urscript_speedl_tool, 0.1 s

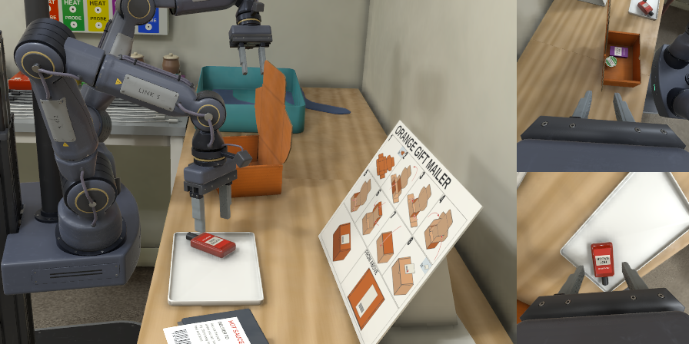R -71 605 1262, 6 100 -4, -58 0 -82, 70. L 3 440 1861, 13 83 -54, -97 -1 -25, 40. Base. Camera 677, 1 37 93, 100 -3 0

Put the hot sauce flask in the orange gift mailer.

speedl(in_tool([-0.021, 0.007, 0.112, 0.01, -0.01, -0.08]), a=5) # right
rq_move(93) # right
speedl(in_tool([0.000, 0.000, 0.000, 0.00, 0.00, 0.00]), a=5) # left
rq_move(163) # left
set_base([0.000, 0.000, 0.00])
